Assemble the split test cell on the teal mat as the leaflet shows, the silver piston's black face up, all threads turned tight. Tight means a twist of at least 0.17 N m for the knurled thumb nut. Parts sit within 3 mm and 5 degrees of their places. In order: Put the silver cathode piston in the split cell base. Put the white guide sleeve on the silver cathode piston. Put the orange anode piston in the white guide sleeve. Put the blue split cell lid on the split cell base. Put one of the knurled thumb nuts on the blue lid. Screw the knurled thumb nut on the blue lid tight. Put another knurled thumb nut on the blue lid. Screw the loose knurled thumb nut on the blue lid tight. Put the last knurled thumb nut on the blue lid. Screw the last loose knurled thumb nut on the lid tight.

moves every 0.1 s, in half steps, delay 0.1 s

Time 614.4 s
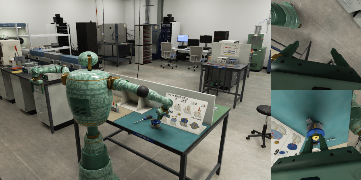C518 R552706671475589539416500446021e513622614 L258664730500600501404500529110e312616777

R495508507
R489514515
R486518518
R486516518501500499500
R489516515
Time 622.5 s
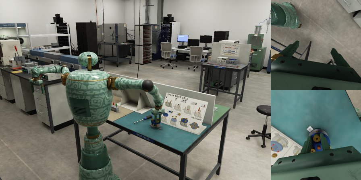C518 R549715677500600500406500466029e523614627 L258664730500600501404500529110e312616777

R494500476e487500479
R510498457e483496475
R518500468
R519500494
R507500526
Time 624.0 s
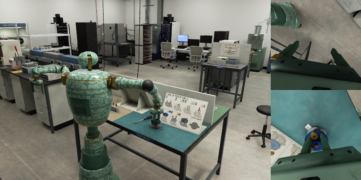C518 R548715676501600501406501466029e523614626 L258664731500600500404500529110e312616777

R519498491
R507500523
R492500542
R482500532
R483500507
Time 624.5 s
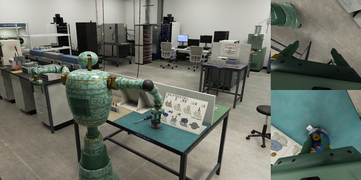C518 R549715678500600500406500466029e524614627 L258664730500600501404500529110e312616777

R493500474e487498482
R510498460
R518500468
R517498493
R506500524
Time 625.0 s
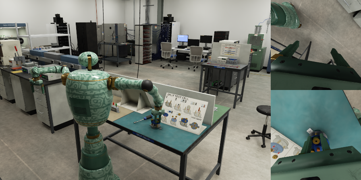C518 R550715673500600501406501466028e522613625 L258664730500600501404500529110e312616777

R492500542
R482500532
R483498507
R494500476
R510500460
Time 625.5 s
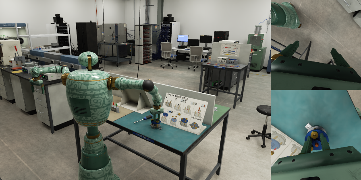C518 R547715678500600500406500466029e524614627 L258664731500600500404500529110e312616777

R518500468
R519498494
R507498526
R490500540
R482500532e507510507
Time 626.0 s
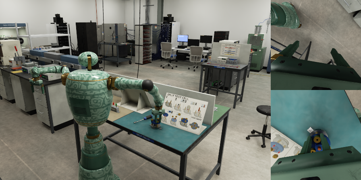C518 R549715675500600500406500466029e523613626 L258664730500600501404500529110e312616778

R483500507e496504493
R493500477
R508500458
R518500468
R519498494
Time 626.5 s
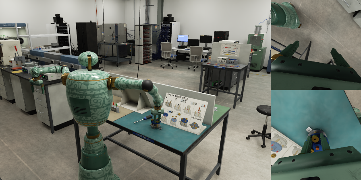C518 R549715673500600500406501466029e522613625 L258664730500600501404500529110e312616777

R506500524
R490500540
R484500533
R483500507
R493500477
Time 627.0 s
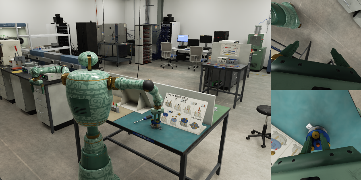C518 R548715678500600500406500466028e524614628 L258664731500600501404500529110e312616777

R508498458
R519498467
R519498491
R506498524
R490500540e513514518
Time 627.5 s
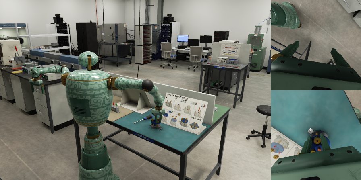C518 R550715673500600500406500466029e522613626 L258664730500600501404500529110e312616777

R487500533e507512507
R492500512
R498500491
R503500479
R504498483
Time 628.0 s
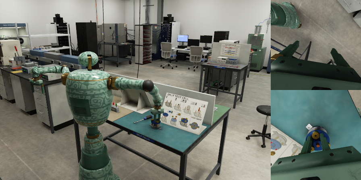C518 R548715677500600500406500466028e524614627 L258664730500600501404500529110e312616777

R502498493
hold
R500500500
R499500501
R495500510
R493500519
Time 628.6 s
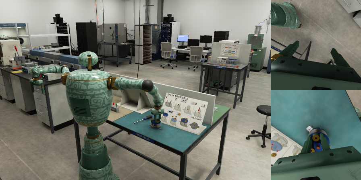C518 R549715676500600500406500466028e523613626 L258664730500600501404500529110e312616777

R491500514
R492500499
R500498476
R512498460
R518500468
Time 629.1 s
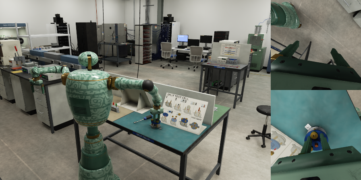C518 R547715677501600501406501466029e523613626 L258664731500600501404500529110e312616777

R517500493
R506498524
R492500542
R482500532
R483500507
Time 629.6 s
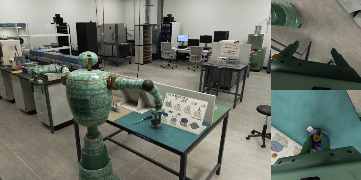C518 R549715677500600500406500466029e524614627 L258664730500600501404500529110e312616777

R494500476
R510498457e484492479
R519498467e490500485
R517498493
R506500524
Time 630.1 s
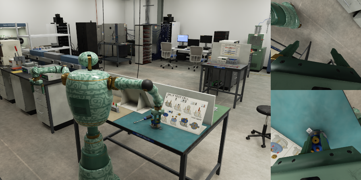C518 R549715673500600500406500466028e522613625 L258664730500600501404500529110e312616778

R490500540
R482500532
R483500507
R493500477
R510498460
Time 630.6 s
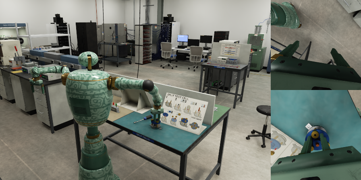C518 R547715678500600500406500466028e524614627 L258664731500600500404500529110e312616777

R518498468
R517498493
R506500524
R492500539
R482500532
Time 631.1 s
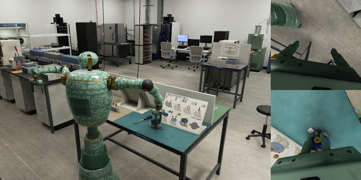C518 R550715674500600500406500466029e523613627 L258664730500600501404500529110e312616777

R483500507
R493500477e488498484
R508498458
R519500470
R517500493
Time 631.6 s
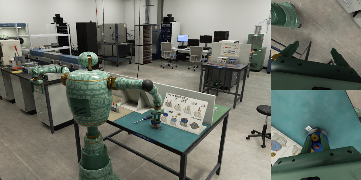C518 R548715675501600501406501466029e522613626 L258664730500600500404500529110e312616777

R506498524
R490498540
R482500532
R483500507
R493500477
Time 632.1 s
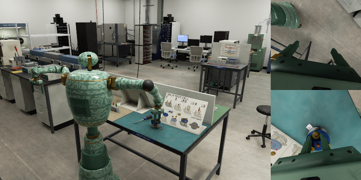C518 R548715678500600500406500466028e524614628 L258664730500600501404500529110e312616777

R510498457
R519498467
R519500491
R506500524
R492500542
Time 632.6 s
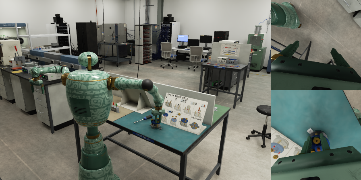C518 R550715673500600500406500466028e522612626 L258664730500600501404500529110e312616777

R487500533
R489500512e499506496
R498500491
R504498480500494500500
R504500483500454500500
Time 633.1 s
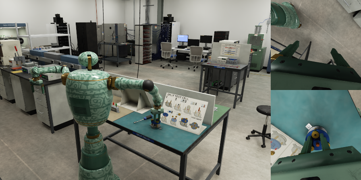C518 R548715678500600500406500466028e524614627 L258664731500600501404500529110e312616777

R502500493500418500500
R500500500500436500500
R500498500500474500500
hold
hold
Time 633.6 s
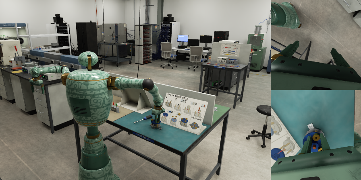C518 R549715676501600500428501431028e524612628 L258664731500600501404500529110e312616777

R500500500500500500487
hold
hold
hold
R500500500500506500500
R500500500500540500490e498508494
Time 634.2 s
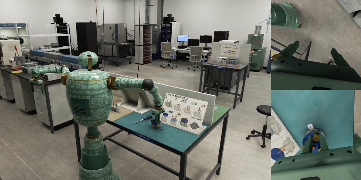C518 R549715675500600500428501431023e523612628 L258664730500600501404500529110e312616777

R500500500500576500500
R500500500500594500500
R500500500500596500500e498510494
R500500500500594500490
R500500500501590499490
